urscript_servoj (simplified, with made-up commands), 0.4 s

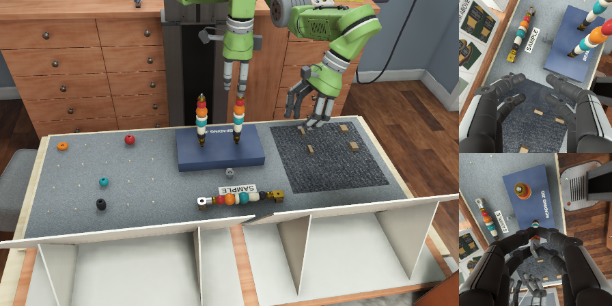R joints -28 9 87 17 59 -147 -80, 512 33 235, 1 0 -100, -98 21 -1, 0, tips 18 -6 146, 18 7 146, -18 10 146, -18 -11 146. L joints 11 6 61 46 78 -137 70, 592 188 179, 15 -40 -90, -94 -34 0, 31, tips 18 23 147, 18 -23 147, -18 -24 146, -18 24 147. Torso joints 810. Base. Camera 1249 -132 757, -69 16 -71, 16 99 6
right: servoj([-0.4948, 0.1544, 1.5222, 0.2880, 1.0243, -2.5580, -1.4026])
right: rq_move(255)
right: set_thumb([0.018, -0.006, 0.146])
right: set_index([0.018, 0.007, 0.146])
right: set_middle([-0.018, 0.010, 0.146])
right: set_ring([-0.018, -0.011, 0.146])
left: servoj([0.1890, 0.1085, 1.0672, 0.8089, 1.3630, -2.3922, 1.2289])
left: rq_move(192)
left: set_thumb([0.018, 0.023, 0.147])
left: set_index([0.018, -0.023, 0.147])
left: set_middle([-0.018, -0.024, 0.146])
left: set_ring([-0.018, 0.024, 0.147])
set_torso([0.810])
set_base([0.000, 0.000, 0.0000])

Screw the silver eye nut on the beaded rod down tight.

right: servoj([-0.5154, 0.1256, 1.5372, 0.3094, 1.0533, -2.5902, -0.6410])
right: set_thumb([0.018, -0.003, 0.145])
right: set_index([0.018, 0.002, 0.144])
right: set_middle([-0.018, 0.005, 0.145])
right: set_ring([-0.018, -0.006, 0.144])
left: servoj([0.1887, 0.1033, 1.0833, 0.7921, 1.3542, -2.3812, 1.2184])
left: set_thumb([0.018, 0.024, 0.146])
left: set_index([0.018, -0.024, 0.147])
left: set_ring([-0.018, 0.025, 0.147])
set_base([0.000, 0.000, -0.0001])
